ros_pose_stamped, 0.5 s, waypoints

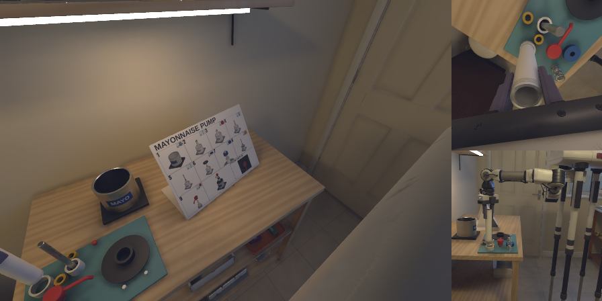R 657 275 206, 0 0 -100, -70 -71 0, 35. Base. Camera 239 -49 634, 62 -44 -65, -58 -82 0
pose: {position: {x: 0.6572, y: 0.2752, z: 0.2063}, orientation: {x: -0.925, y: 0.380, z: 0.002, w: 0.002}}
gripper: {position: 0.0352}
base: {forward: 0.0000, left: 0.0000, turn_left: 0.000}

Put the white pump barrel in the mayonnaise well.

pose: {position: {x: 0.7152, y: 0.2149, z: 0.2602}, orientation: {x: -0.999, y: 0.042, z: 0.003, w: 0.000}}
gripper: {position: 0.0237}
base: {forward: -0.0002, left: 0.0002, turn_left: 0.000}
